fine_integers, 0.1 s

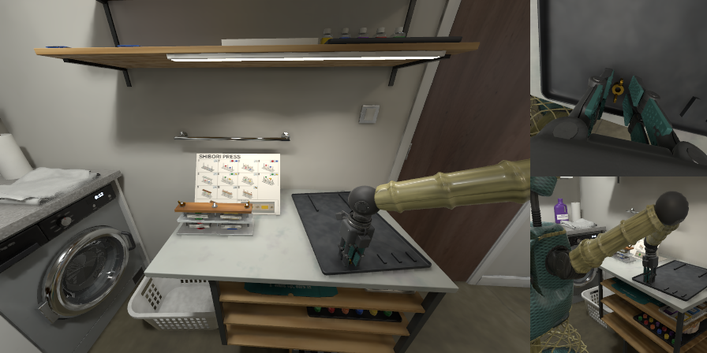R 515 -380 25, 0 -1 -100, -10 -100 0, 26. Base. Camera 141 -17 539, 89 -16 -43, -18 -98 0
51540,-38000,2508,31329,-1521,21,2649,0,0,0

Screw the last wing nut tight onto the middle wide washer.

51551,-38049,2470,31334,-1508,22,750,1,5,1
